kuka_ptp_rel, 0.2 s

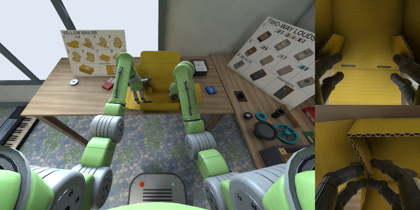R joints -11 4 52 67 49 -137 -29, 588 -113 49, 26 0 -97, -1 100 0, 0, tips 18 -3 145, 18 11 146, -18 6 145, -18 -8 145. L joints -5 12 66 31 65 -136 61, 588 91 50, 0 -24 -97, -100 0 0, 82, tips 18 49 146, 18 -49 146, -18 -50 147, -18 50 146. Torso joints 608. Base. Head 0 55. Camera 106 0 644, 57 0 -82, 0 -100 0

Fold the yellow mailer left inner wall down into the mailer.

R: SET_thumb({thumb_x -0.2, thumb_y -3.8, thumb_z -0.5})
R: SET_middle({middle_x 0.0, middle_y 1.8, middle_z 0.4})
R: SET_ring({ring_x 0.0, ring_y 0.7, ring_z -1.0})
L: PTP_REL {A1 -0.30, A2 0.14, A3 0.10, A4 -0.25, A5 -0.09, A6 0.13, A7 0.20}
L: GRIP(84.1)
L: SET_thumb({thumb_x -0.1, thumb_y 1.3, thumb_z 0.0})
L: SET_index({index_x 0.0, index_y -0.9, index_z 0.0})
